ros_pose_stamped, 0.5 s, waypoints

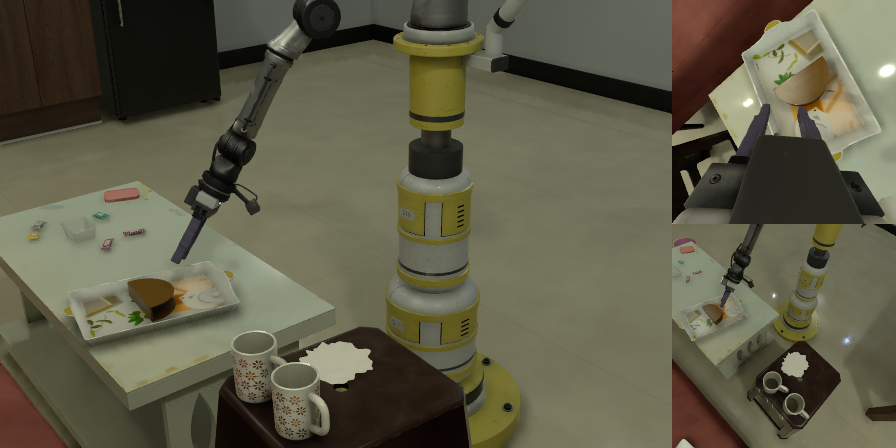R 511 -178 500, 54 -12 -84, -62 -73 -29, 40. Camera 1159 1208 1241, -54 -73 -42, -80 61 -3
pose: {position: {x: 0.5107, y: -0.1777, z: 0.5001}, orientation: {x: -0.886, y: 0.363, z: -0.284, w: 0.046}}
gripper: {position: 0.0403}

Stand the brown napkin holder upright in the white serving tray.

pose: {position: {x: 0.4955, y: -0.1828, z: 0.4760}, orientation: {x: -0.718, y: 0.582, z: -0.370, w: 0.098}}
